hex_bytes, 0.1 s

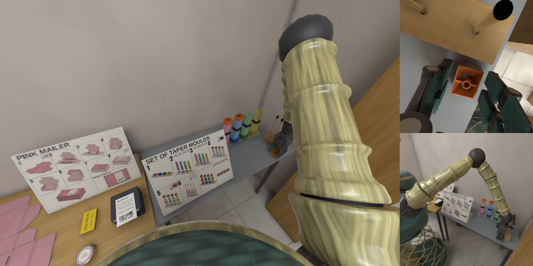R 507 683 573, 0 100 -1, 51 -1 -86, 50. Base. Camera 721, 0 67 74, 100 0 0

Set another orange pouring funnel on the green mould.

8048008258008008008F7800800800
